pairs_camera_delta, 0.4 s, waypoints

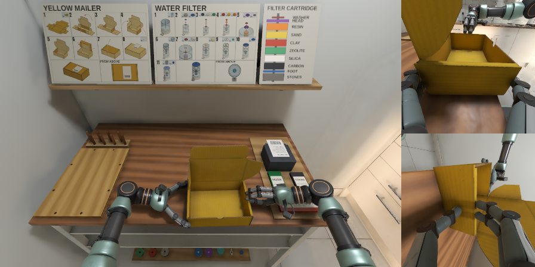R 192 249 684, -91 20 35, -39 -69 -61, 25, tips 0 -22 147, 12 22 147, -12 20 147. L -44 271 696, 96 21 18, 0 66 -75, 126, tips 0 83 140, 12 -82 141, -12 -81 142. Base. Head 0 41. Camera 1563, 0 -75 -66

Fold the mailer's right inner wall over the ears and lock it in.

R: position x=+0 y=+9 z=+9 rotation rx=-0.3 ry=+0.3 rz=-0.5 grip=-12 thumb thumb_x=+0 thumb_y=+3 thumb_z=-1 index index_x=+0 index_y=-8 index_z=-2 middle middle_x=+0 middle_y=-5 middle_z=-1 | L: position x=+1 y=+1 z=+0 rotation rx=+0.2 ry=+0.2 rz=-0.1 thumb thumb_x=+0 thumb_y=-29 thumb_z=+9 index index_x=+0 index_y=+25 index_z=+9 middle middle_x=+0 middle_y=+24 middle_z=+8 | base forward=+0 left=+0 turn_left=+0.0
